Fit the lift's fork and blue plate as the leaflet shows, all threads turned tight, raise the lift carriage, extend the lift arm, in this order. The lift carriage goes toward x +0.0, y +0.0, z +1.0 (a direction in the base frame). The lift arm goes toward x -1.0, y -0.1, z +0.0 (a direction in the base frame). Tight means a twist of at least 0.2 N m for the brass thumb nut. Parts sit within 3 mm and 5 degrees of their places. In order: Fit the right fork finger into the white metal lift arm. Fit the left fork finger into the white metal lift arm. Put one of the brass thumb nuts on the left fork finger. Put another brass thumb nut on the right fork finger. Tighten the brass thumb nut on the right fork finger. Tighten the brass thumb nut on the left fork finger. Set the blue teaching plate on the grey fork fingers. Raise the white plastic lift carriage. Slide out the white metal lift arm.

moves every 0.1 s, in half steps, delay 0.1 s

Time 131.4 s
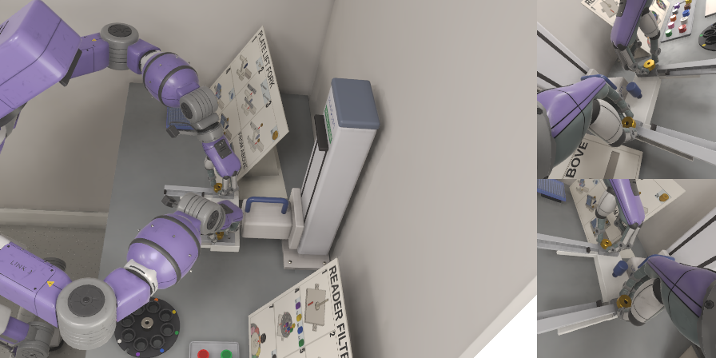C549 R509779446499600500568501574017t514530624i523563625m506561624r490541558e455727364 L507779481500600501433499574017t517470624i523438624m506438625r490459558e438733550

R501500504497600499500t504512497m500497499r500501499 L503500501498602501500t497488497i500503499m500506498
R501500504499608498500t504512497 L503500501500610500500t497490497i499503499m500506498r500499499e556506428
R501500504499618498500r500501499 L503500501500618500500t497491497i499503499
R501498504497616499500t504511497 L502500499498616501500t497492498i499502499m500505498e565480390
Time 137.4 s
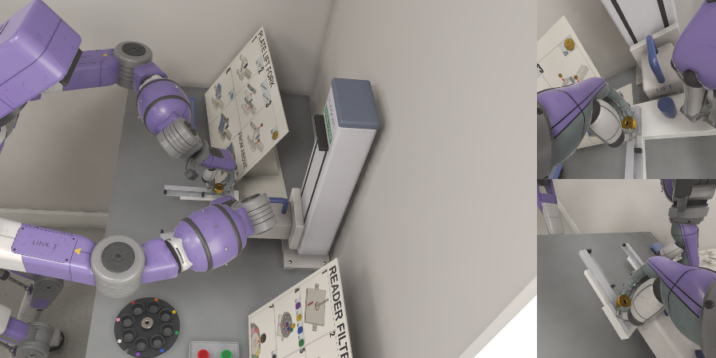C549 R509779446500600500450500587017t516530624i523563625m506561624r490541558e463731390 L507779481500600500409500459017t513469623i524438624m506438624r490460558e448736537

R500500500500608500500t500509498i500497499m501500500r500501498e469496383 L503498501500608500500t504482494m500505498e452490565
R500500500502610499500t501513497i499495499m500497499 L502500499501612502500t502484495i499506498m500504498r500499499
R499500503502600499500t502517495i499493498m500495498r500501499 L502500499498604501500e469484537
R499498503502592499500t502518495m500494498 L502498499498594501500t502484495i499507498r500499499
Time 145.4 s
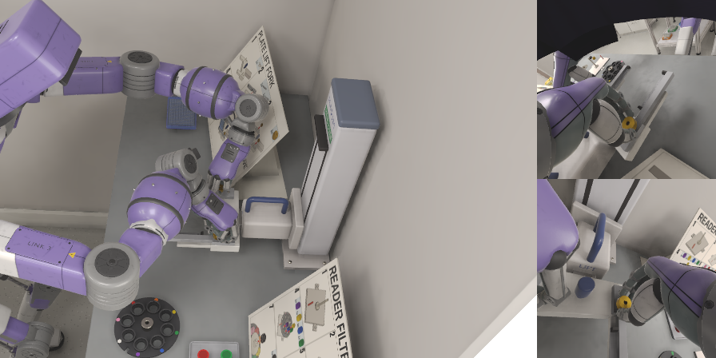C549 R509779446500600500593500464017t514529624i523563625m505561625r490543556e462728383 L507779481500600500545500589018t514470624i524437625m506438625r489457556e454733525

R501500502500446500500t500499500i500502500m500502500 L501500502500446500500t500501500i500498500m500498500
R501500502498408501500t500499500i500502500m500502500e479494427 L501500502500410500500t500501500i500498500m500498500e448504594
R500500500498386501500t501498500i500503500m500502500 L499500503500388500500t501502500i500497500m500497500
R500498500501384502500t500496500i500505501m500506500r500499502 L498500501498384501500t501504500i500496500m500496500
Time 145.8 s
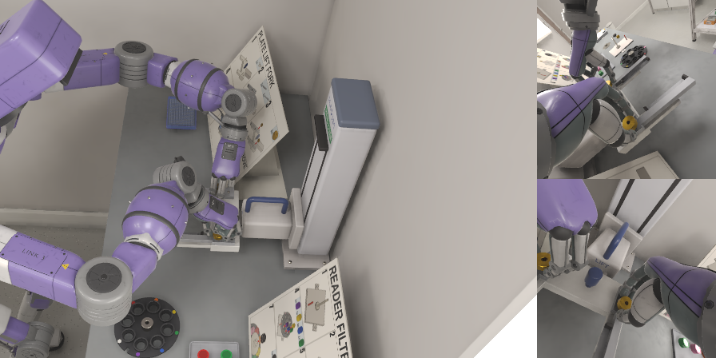C549 R509779447500600499600500508022t514527624i524565624m505564625r490543556e459727375 L508779481500600501502499600023t514472624i524434625m506435625r489457556e449734536

R501498497503396501500t501495500m501506500r500498506e477494449 L499500498497396499500
R503498497502404499500t501497500r500497507 L501498497497404499500r500501502
R504498499502408499500t501499500r500498506 L499498498497408499500m500498500r500501505
R502502499501410502500i500501500r500499504 L497502499497410499500t500501500i500499500e489514511
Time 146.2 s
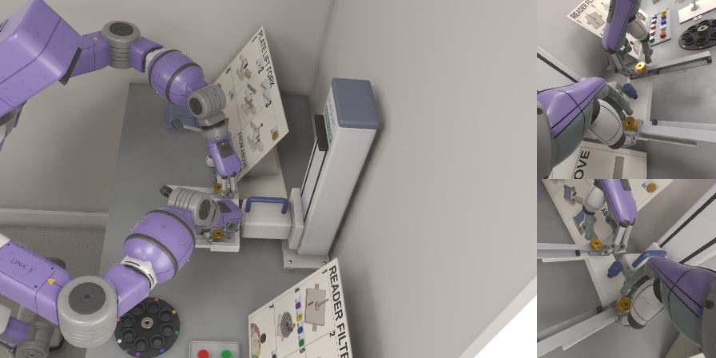C549 R509779446500600499569501573032t515523624i524569625m506570625r490541562e455726365 L508779481500600501435499576030t515476624i524431625m506431625r489457557e439731549

R502500499501410502500t500503500i500497500m500498500r500500503 L500500500499410498500t500497500i500503500m500502500r501502508e500532496
R502502499500402500500t500505500i500495500m500496500e518538547 L501502502500402500500t500495500i500505500m500504500
R502500499502394499500i500495500 L502498499500394500500i500505500m500504500
R500502500501390502500t500504500i500496500m500496500r500500501 L502500499500390500500t500496500i500504500m500504500
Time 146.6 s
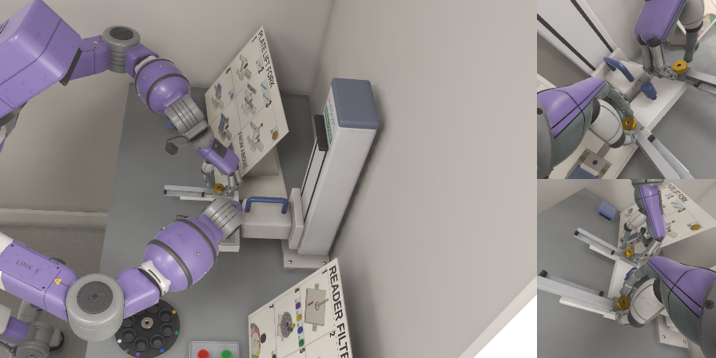C549 R509779446500600499519501598027t515525624i524567625m506568625r490540565e457731369 L507779481500600500404500529026t515474624i524433626m506433625r490460564e439734549

R499500503501390502500t500504500m500496500 L502500499500390500500i499502499m500501499
R499500503500424500500i500497499m500499500 L500500500502424499500t501487496i499506498m500505498r500500498
Rt502517495i499491497m500494497r500500498 L500500500t503475491i498511496m499510496r500500497
R501500497497530499500t503530488i498485495m499489495r500500497 L500500500503528501500t504471488i498513495m499511495e490490519
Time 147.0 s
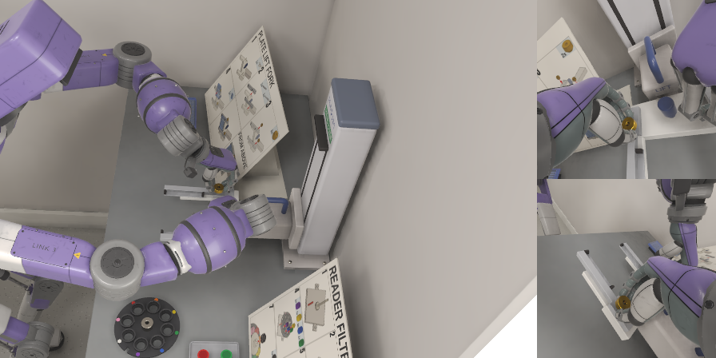C549 R509779446499600501449499586021t515528625i524563625m506564625r490540566e462733389 L507779481501600499409500459019t513471624i524437625m506437624r490460565e447737538

R502500499497582499500t503528489i498486495e480504401 L503500501501582502500t505472489i498514496m499511496r500500497
R498498501497608499500t503525491i498485495r500500497 L501498502500608500500t505473490m500510496r500500497
R498498501500608500500t504522493i497486496m500493498r500500497 L501498502500608500500t504475491i498512496m500509497
R499498503502602499500t505520494i498489497m501494499 L503500501500602500500t503478492i498511496m500508497r500500497e469486537
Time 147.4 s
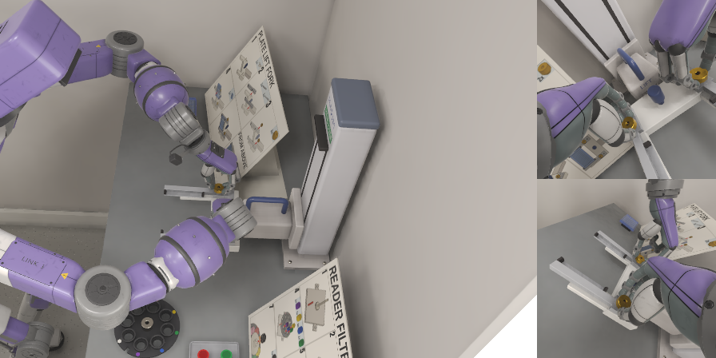C549 R509779446500600499493501600016t513531624i524562625m505560623r490540563e459733375 L507779481500600500400500503016t514469624i524438625m505438624r490460561e442735546

R500498500502598499500t506516495i498491497m501497499r500500497 L503500501500600500500t502483494i498509497m500505498
R498500501502590499500t505511497i499494498m500499500 L501500502498592501500t502487496i499506498m501503499r500499497
R499500503500592500500t505507498i499496499m500501500r500501497 L503500501498592501500t501489497m501502499
R499500503500592500500t505505499i499496499 L503500501498594501500t500490497
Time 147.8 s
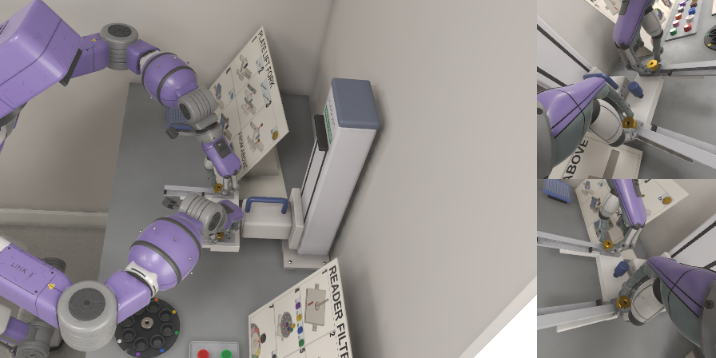C549 R509779446500600500564501577017t513530624i524562625m506561624r490540559e455729364 L507779481500600501430500571017t515470624i524437625m506438624r490459557e438733550

R499500503499600498500t505504499i499497499m500501500r500501499 L500500500500602500500t499489497r499499499
R501500502499610498500t505505499i499496499m500499500r500501500 L500500500500610500500t500486496i499508498m500503499e552506433
R501500504497618499500t505508498i499494498m500498499 L500500500500616500500t500484495i499509497m500505498r500499499
R501500504498620501500t504510498i499493498m500497499r500501499 L502500499499620503500r500499499e567482387
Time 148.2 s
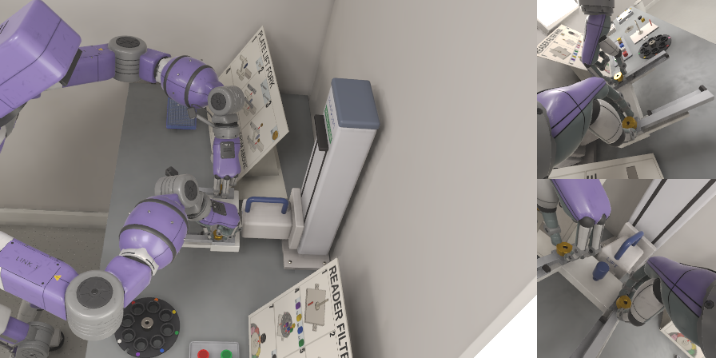C549 R509779446500600500599500515019t514529624i524563625m506562624r490542558e457728369 L507779481501600501496499600018t515470624i524437625m506438624r489458556e444736542

R501498502497588499500t502505499i499497499m500499499 L500498500499588503500t500493498i499505499m500503499
R501498502497540499500t500499500i500501500m500501500r500499500 Lt500501500i499500500m499500500r500501501
R501498502497480499500i500502500m500502500 L500498500502480499500t500501500i499499500m500499500r500501501
R501500502498428501500t501498500i500502500m500502500e485494442 L500500500502426499500t500502500i500498500m500498500e459504579
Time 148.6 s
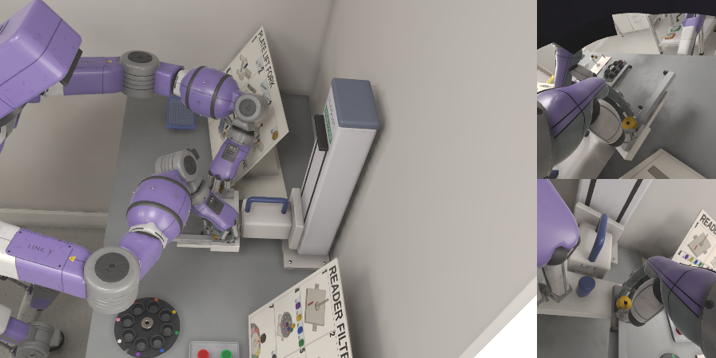C549 R509779446500600500595500468020t513528624i524563625m506563624r490542557e461729382 L508779481500600500542500591020t515471624i524436625m506437624r490458556e453733526

R500500500498396501500t501498500i500503500m500502500 L500500500500394500500t500502500i500498500m500497500
R500500500500386500500t500497500i500504500m500503500 L498498501498386501500t500503500i500497500m500496500
R499500498501388502500t500497500i500506500m500505501r500500504e475496439 L498498501497390499500t500504500i500497500m500496500e443484577
R503500497503398501500t501498500r500499506e483484461 L497500499497400499500t500503500m500498500
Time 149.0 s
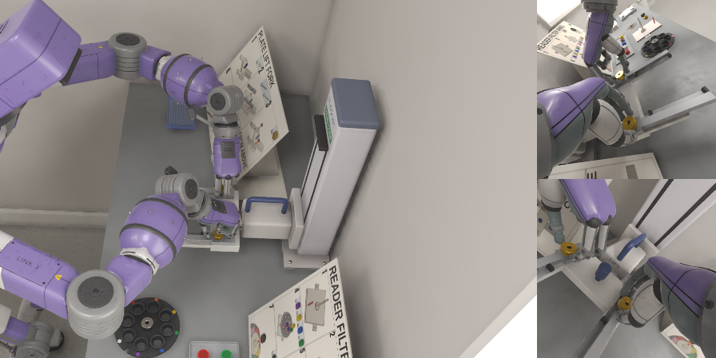C549 R509779447500600499593501538027t514525624i524567625m506566624r490541558e457729369 L508779481500600501472499596026t515474624i524433625m506433624r490458556e444734543

R503498497502406499500 L499498498497406499500i500498500m500498500r500501504
R503500497502410499500t501499500r500499504 L499500498497408499500t500501500m500498501r500501505e483502517
R502500499500412500500r500500503 L499500498497410499500r500502506e496530500
R502500499501408502500t500505500i500495500m500495500 L500500500497406499500t500496501i500505500m500503501r500501506
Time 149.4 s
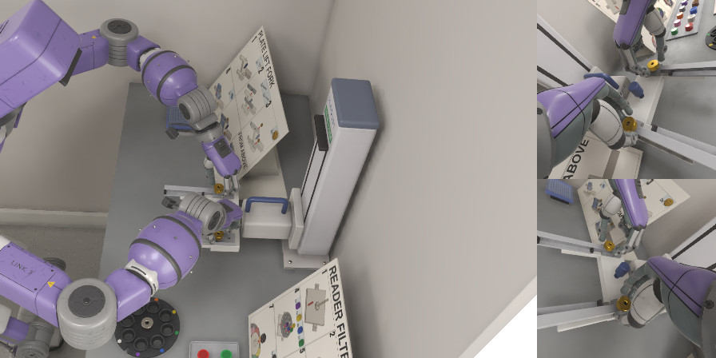C549 R509779446500600499550500587032t515524624i524571625m506570625r490540564e455728364 L507779481500600501419500559031t515476624i524430625m506430625r490459560e438730551

R502502499501402502500t500505500 L503500501500402500500i500505500m500505500r500500505
R502500499501394502500i500495500 L502500499500396500500t500496500i500505500m500505500
R501502502500388500500t500504500i500496500m500497500 L502502499500388500500t500497499i500501499m500502499
R499500503500400500500t500506499i499497499m500497499 L500500500500400500500t502487496i499505498m500505498r500500498
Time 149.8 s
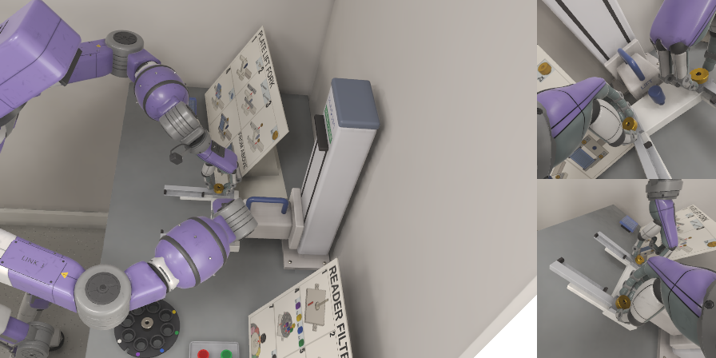C549 R509779446499600500482500598022t515528624i524565625m506565625r490540566e459733375 L507779481500600499400500493023t515473625i524435625m506435625r490460566e442735546

R499500503500438500500t502518494i499492497m500492496r500500498 L500498500503438501500t503477492i498510497m500509496r500500497
R498498501498492501500t503529488i498487495m500488494r500500497 L500500500503490501500t505467486i498515495m499514494
R500500500497552499500t502527489i498489496e487500432 L500500500503552501500t506464484i498516495m499514494r500500497e477488536
R498498501497594499500i498487496m500490496r500500497 L501500502501596502500t506466485r500500497
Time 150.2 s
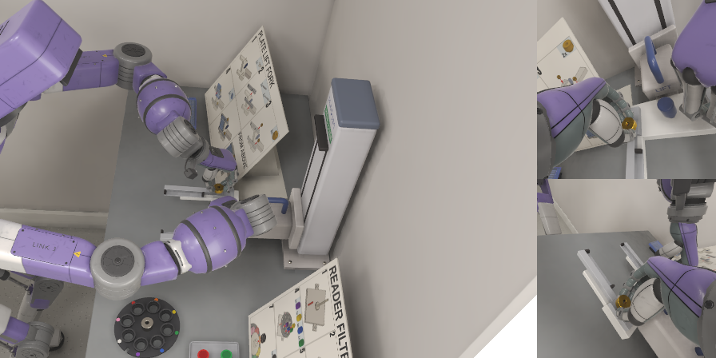C549 R509779446499600500454500589016t515531624i524563624m506561623r490540563e463733389 L507779481500600500407500464016t514470623i524438624m505438624r490460563e447737537

R498498501499612498500t503525491r500500497 L501500502501612502500t505469487i498513496m501512495
R499498503500608500500t503524492i499488497m499491497e469478411 L503500501500606500500t503474490i498511496m501510496r500499497
R499498503502600499500t504522492i499491497m499492497r500500497 L503500501500600500500t501479493i498509497m501507497e475484531
R499498503502594499500t504519494i499493498m499494498 L502500499498596501500t501483495i498506498m500505498r500499497
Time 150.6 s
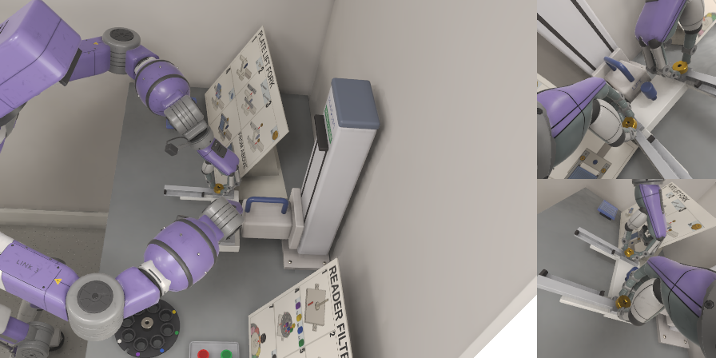C549 R509779446499600499527501596016t513530624i524562625m506560624r490540560e457731369 L507779481500600501407500536016t515469624i524438625m506438624r490459560e439735548

R499498503502590499500t504512497i499497499m500497499r500501497e490484478 L503500501498592501500t500489497i498504499m500502499r500499497
R499500503500590500500t504509498i499498500m500498500 L501500502498592501500t500491497i499503499
R499500503499594498500t504507499i499499500m500499500 L503500501500594500500t499492498i499502499m500501500r500499498
R499500503499600498500r500501499 L502500499500600500500t499491497i499505498m500503499
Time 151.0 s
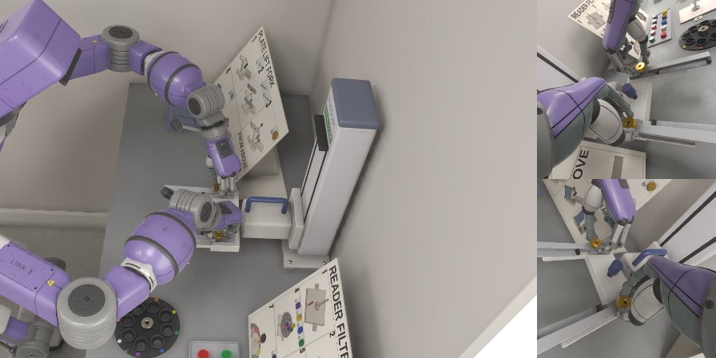C549 R509779446499600500579501561018t513529624i524563625m506562624r490541557e455727364 L507779481500600501448499585018t516470624i524437625m506437624r490458556e439734549

R501500504499610498500t504507498e526494559 L502500499498612501500t499485496i498508498m500505498
R501500504499618498500t504506498r499502499 L502500499498620501500t499482494i498510497m500507497e565494405
R501498504497612499500t503505499r500501500 L502500499498614501500t499485496i499508498m500506498
R501498504497572497500t501502500i500499500m500499500r500500501 L501498497498574501500t500495498i500503499m500502499e541474422
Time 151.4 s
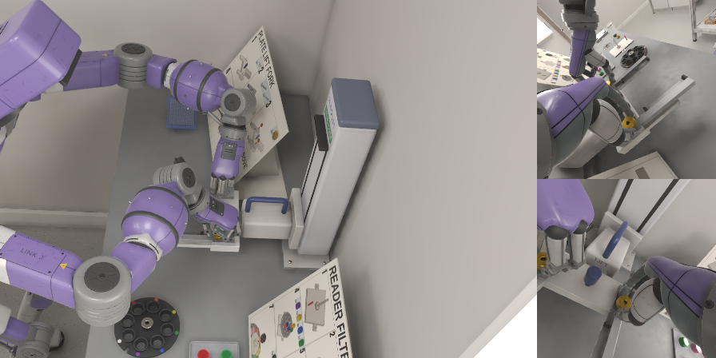C549 R509779446499600501599501488019t514529624i523564625m506562625r490543556e459726374 L507779481501600501522499597017t516469624i524437625m506437624r490457556e448735536

R501498504497524497500t500500501i500501500m500501500r501499501 L499498498499524503500t500501500i500499500m500499500
R501498502499464498500t500499500i500502500m500501500r500499500 L500500500500462500500t500502500i500498500m500498500
R501500502500416500500t501499500i500503500m500502500e481496432 L500500500500416500500t500502500i500498500m500498500
R500500500500392500500t501498500i500503500m500502500 L500498500500392500500t500502500i500498500m500497500
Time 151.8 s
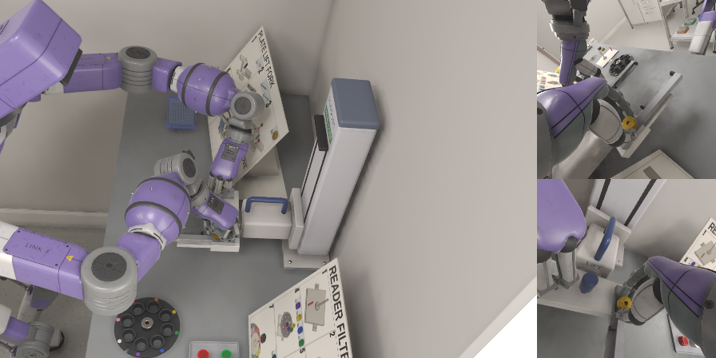C549 R509779446499600500599501485022t513527625i523565625m506564625r490542557e461726380 L508779481500600501525499597021t516471624i524434625m506436624r490457556e452733530

R500500500500386500500t500495500i500505500m500505500r500500501 L499498498498386501500t500504500i500497500m500496500
R502498499502394499500t501496500m500506500r500499505e476492447 L499498498497396499500t500503500i500498500e450484566
R503498497502404499500m501504500 L498500501497404499500t500503500i500498500r500501503
R503498497502410499500r500499506 L500498500497410499500m500498501r500501505
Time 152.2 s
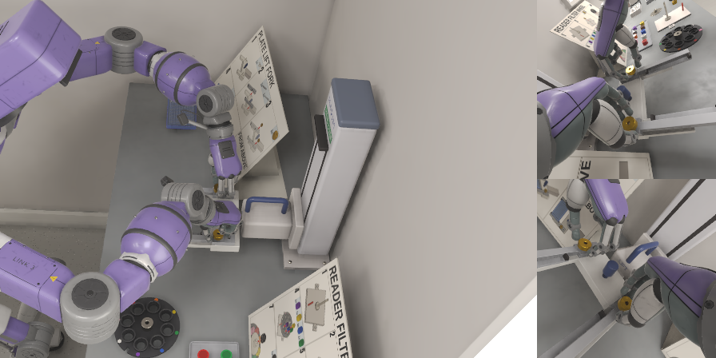C549 R509779447499600499582501557031t514523625i523570625m506569625r490541559e456726366 L508779481500600501452499588028t516475624i524432625m506432624r490457556e441733547

R501502497502412499500r500499505 L497500499497412499500t499502500i499499500m501498501r500501506e486506514
R502500499502412499500t500503500i500499500m500499500r500499504 L499498498499412498500t499500501m501499501r500502508e497526499
R503500501500404500500t500506500i500495500m500495500e515538541 L500502500500404500500t499496500i500504500m501505500
R503500501501398502500t500506500r500500501 L503500501500398500500m500505500
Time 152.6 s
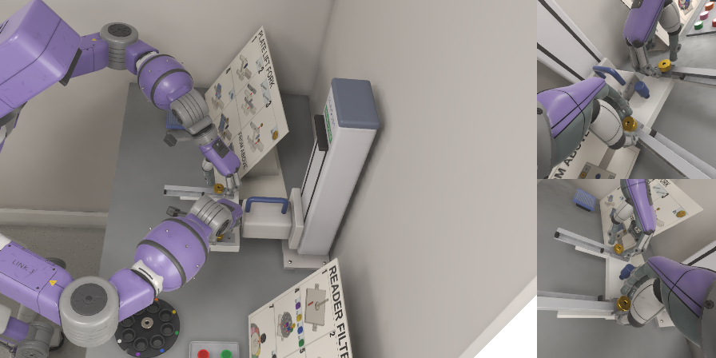C549 R509779446500600499532500595030t515524625i523570625m506570625r490540565e455728366 L507779481500600500409500542031t515476624i523431625m506430625r490460564e438733550

R500502500501392502500t500505500i500495500m500495500 L502500499500392500500t500495500m500505500
R500502500500388500500t500504499i500499500m500499500 L502500499500386500500t500499500m500501500
R499500503500412500500t501515495i499494498m499495498r500501498 L502500499502412499500t501491498i499503499m500504498r500500499
R497498503500456500500t502525490i499489496m499491495r500500497 L500500500502456499500t503478493i498509498m499510496r500500497
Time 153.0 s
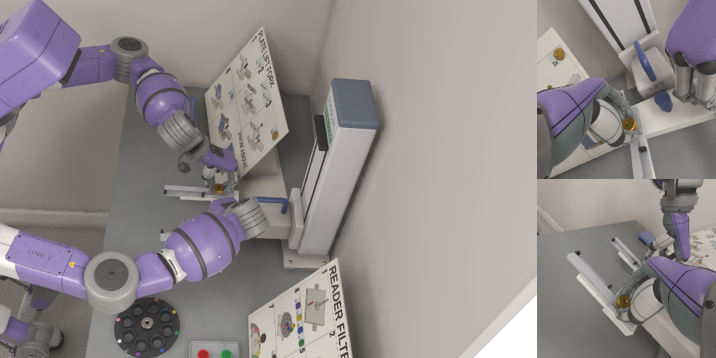C549 R509779446500600501459499591021t515528625i523565625m506565625r490540566e461733383 L508779481500600499405500468022t514472624i524435625m507435625r490460566e445736541

Rt502526490m499491495 Lt504468487i498514495m499515493
Rt502526491i499488497m500492497r500500497 Lr500500497
Rt503527490i498488496m500492497r500500497 Li498513496m500514494r500500497
R499496503497498499500t503526490 L501500502501498502500t504473490i498511497m500513495
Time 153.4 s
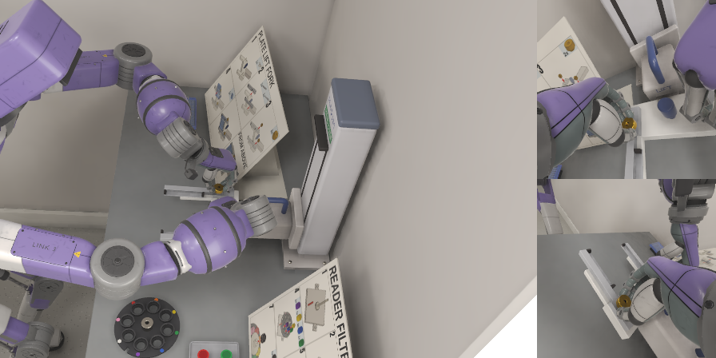C549 R509779446500600501449499586017t515531624i523563625m506561623r490540562e462733390 L507779481501600500409501458016t514469624i524439624m506437624r490460563e447737537

R499498503497496499500t503524492i499490497m500494498r500500497 L501500502501496502500t503475491i498510497m499512496r500500497
R499498503497524499500t502520493i499492497m500495498 L501500502501524502500t503478492i499508497m499510496r500499497
R501498502497570499500t502517494i499493498m500497499r500501497e482504413 L501500502501572502500t502483495i499506498m500508497e468490551
R498498501498602501500t502515495i499495498m500498499 L501500502501604502500t502487496i499503499m500505498r500499498
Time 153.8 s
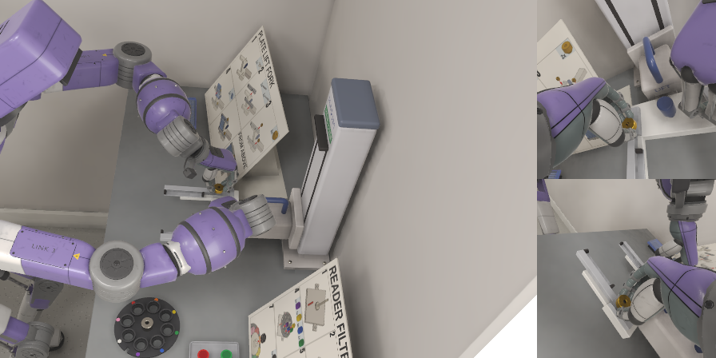C549 R509779446500600500459500591017t515530624i523563625m506561624r490540559e462733388 L507779481500600500405500469017t515470624i524439624m506438625r490459559e447737537

R498498501500608500500t501511497i500496499m500499500r500501498 L501500502500610500500t501490497i499502499m500504498r500499498
R499498503502606499500t502514496i500495498m500498499r500501499e472478419 L501502502498606501500t500492498i499502500m500503499e464488546
R499498503501600497500t503516495i499494498m500496499r500501499 L501500502498600501500t499490497i500503499m500504498r500499499
R499498503502594499500t503517495r500501499 L501500502498596501500t499484495i499506498m500507497r500499499e492488512
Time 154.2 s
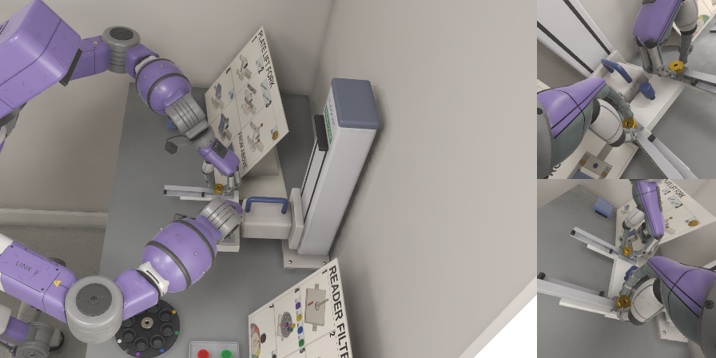C549 R509779446499600499533501595018t514530624i524563624m506562624r490542556e456732368 L507779481500600501409499542018t516470624i523437625m506437625r490458557e439734549

R501498504502590499500t504519494i499493498m500494498e496484489 L501500502497592499500i499507498m500508497r500499499
R501498504499592498500i499492498 L501500502497594499500t499481494i499508498m500509497
R501498504499596498500 L503500501500596500500t499480494
R501498504499608498500t505519494 L503500501501606502500t499482494
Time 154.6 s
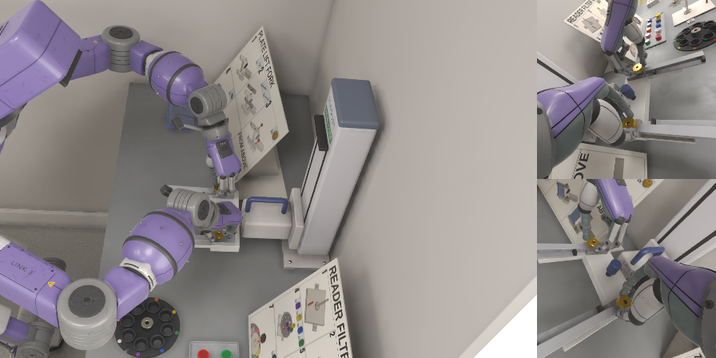C549 R509779446499600500583501556017t514530624i524563625m506562624r490543556e455728364 L507779481500600501453500588017t516469624i524438625m506437625r490457556e439734549

R501498504499616498500t505518494i499493498m500495498 L503500501500616500500t498484495
R501498504497616499500t505517495e531500589 L502500499498618501500t498486496i498507498m500508497
R501498504497600499500t503510497i499496499m500497499 L502500499498600501500t498491498i499504499m500505499e556476400
R503496503497554497500t500502500i500499500m500499500 L502500499501554502500t500498500i500501500m500501500
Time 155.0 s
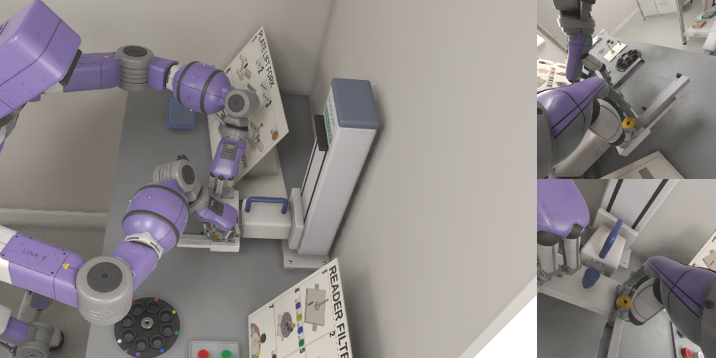C549 R509779446499600501598501480017t514530624i524563625m506562624r490543556e460728376 L507779481500600500530500595017t516470624i524437625m506437625r490457556e450735533

R503496503497500499500t500499500i500501500m500501500 L500500500502500499500t500501500i500499500m500499500
R503498503498446501500t501499500i500502500m500501500 L500500500502446499500i500499500m500499500
R503498501498410501500t501499500i500502500m500502500e478494431 L501502502500412500500t499501500i500498500m500498500e450508589
R500500500500396500500t501498500i500503500m500502500 L500500500498396501500t500502500i500498500m500497500
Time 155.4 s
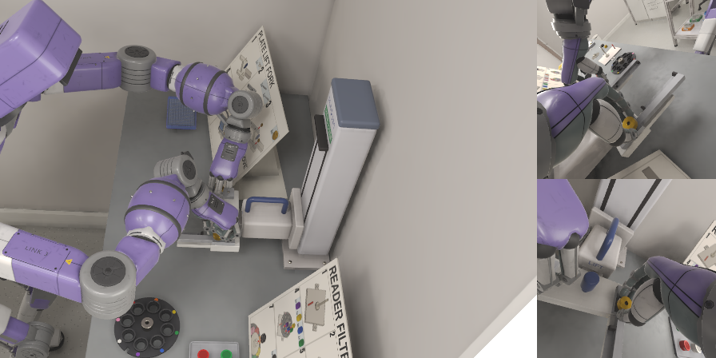C549 R509779447499600500600501490022t513527624i523565625m506564625r490543556e461728379 L508779481501600501520499598021t516471624i524435626m506436625r490457556e451734531

R499500498500396500500t501495500i500504500m500505500r500499503 L500500500498396501500t500505500i500495500m500495500r500501503
R501500497500398500500i500504500r500499505e480496452 L499500498497398499500t499505500m500495500r500502506
R503500497502402499500t501497500r500499506e485490467 L499500498497402499500t499503500r500502508e464476546
R503500497502408499500r500499506 L497498499497408499500e476484528
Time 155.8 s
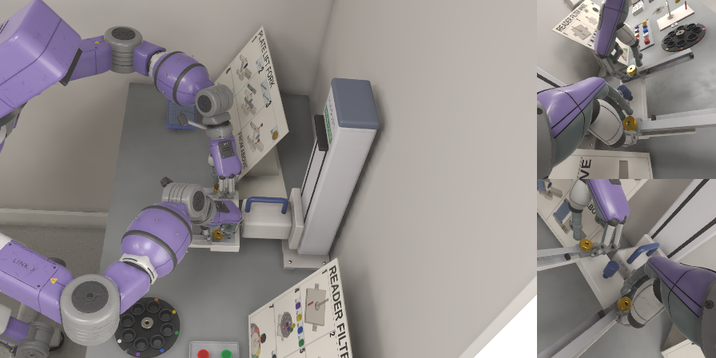C549 R509779447499600499581501559031t514523624i524569625m506569625r490542559e456727366 L508779481500600501450499587031t516476624i524430626m506430625r490459560e441733547

R503500497502410499500r500499505 L497498499498410501500r500501504e487514511
R501502497501410502500i500501500r500499504 L500502500498410501500
R502500499501408502500 L503500501500406500500r500500502
R502500499500402500500t500502500i500499500 L502500499499402498500t500499500i499501500m500501500
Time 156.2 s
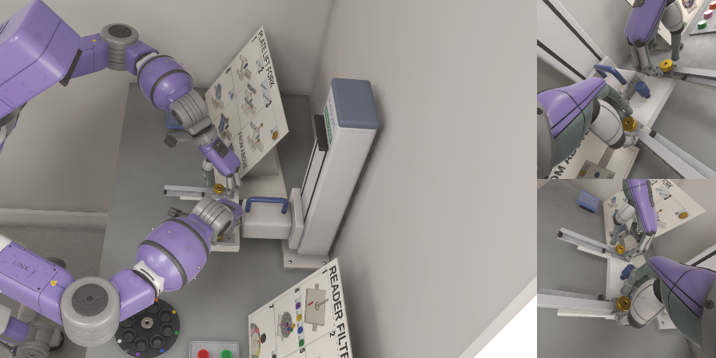C549 R509779446499600499529501596032t515523624i524570625m506570625r490540565e456729366 L507779481500600500408500539032t515476624i524430626m506430625r490460565e438734550

R500502500500398500500t501511498i500496499m500496499r500500499 L501500497500398500500t500489498i499506499m500505499r500499500
R499500503502418499500t500503500i500499500m500499500r500500501 L500500500500416500500t500498500i500503500m500502500r500500501
R499500503500456500500t501503499r500500501 L501500502502454499500t500493499i500504499m500504499r501500500
Rt501516496i499494499m500494498r500500498 Lt502482495i499508498m500508497r500500497
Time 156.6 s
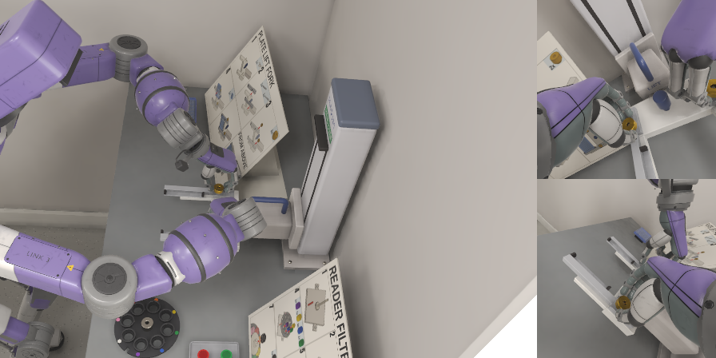C549 R509779446500600501469499595026t516527624i524568625m506568624r490540566e461733380 L507779481501600499402500479025t515473624i524433625m506433625r490460566e444735542

R500500500497498499500t502529489i498487496m500487495 Lt503474491i498512496m500511495r500500497
Ri499487497r500500497 Lr500500497
Rt503533485i499487496m499488495r500500497 L503500501t504467484i498513495m500513494r500500497
Rr500500497 Lt504467485
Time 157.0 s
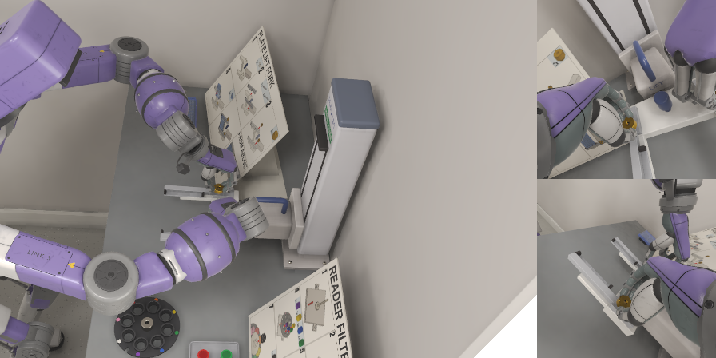C549 R509779446500600500467500594017t516531623i523563624m506563623r490540563e461733382 L507779481501600500403501477017t516469624i523438624m506437623r490460563e445736541

Rt503534484i498485495m499485494r500500497 Lt504465484i498516495m499515494r500500497
R500498504500510500500r500500497e498492490 L503500503500510500500r500499497
R500498504500526500500 L503500503500526500500
R501500504500538500500t504535484r500501497 L503500503501538502500r500499497
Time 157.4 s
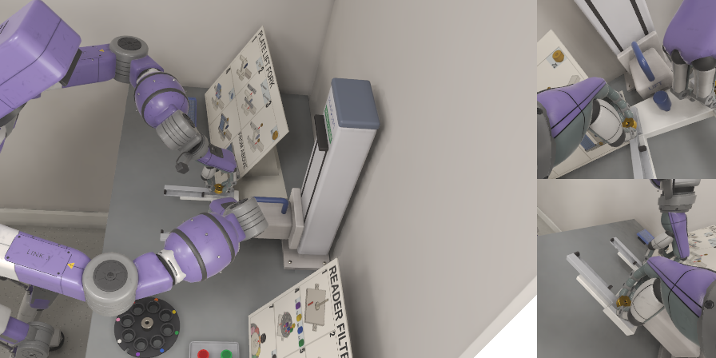C549 R509779446500600500471500596016t516531623i524562624m505563623r490540559e461733382 L507779481501600500402501481016t516469624i523438624m505438624r490459559e445736541

R501500504500544500500 L503500501501542502500
R501500504500544500500 L503500501500544500500
R501500504499544498500r500501499 L503500501500544500500t502465483r500499499
R501500504499540498500e490486467 L503500503500540500500
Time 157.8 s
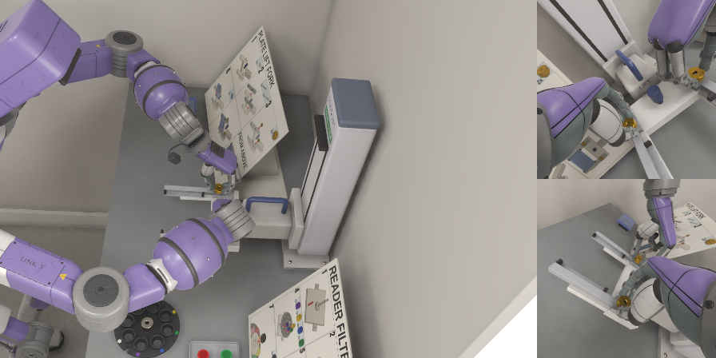C549 R509779446499600500500500600016t516531624i524562624m505562623r490541557e458732374 L507779481501600500401501510016t517469624i522438625m505438624r490458556e441735546

R501500504500532500500 L503500501498532501500
R501500504502528499500t504535483r499501499 L503500501498528501500
R501500504502526499500 L503500501500526500500t500466484
R501498504500524500500 L503500501500524500500
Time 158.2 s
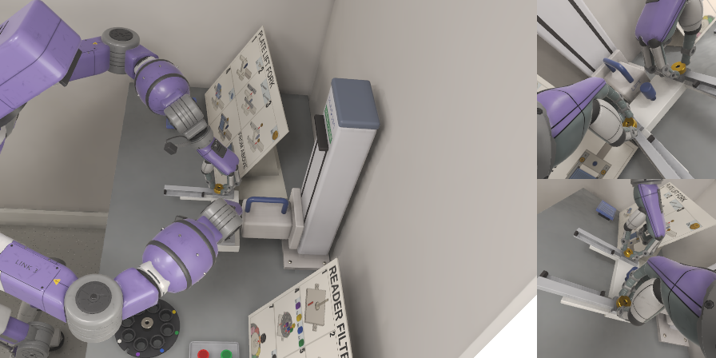C549 R509779446500600500522500598016t515531623i524562624m505562623r490543556e457730368 L507779481500600500405500532016t518469624i522438625m505438624r490457556e439735549

R501500504500524500500 L503500501500524500500
R501500504499524498500 L503500501500526500500
R503498503499526498500 L503500501500526500500
R503500503500526500500 L503500501500524500500e499492503
